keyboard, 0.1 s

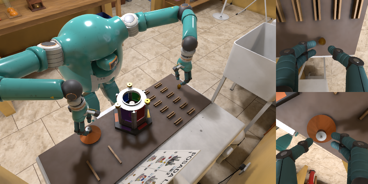R -226 679 417, 0 100 0, -18 0 -98, 40, tips 0 -29 145, 12 28 146, -12 28 147. L 246 698 732, 0 100 -1, -56 1 83, 26, tips 0 22 146, 12 -21 146, -12 -21 147. Base. Camera 777, 0 74 67, 100 0 0

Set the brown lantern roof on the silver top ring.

R> f8 w1
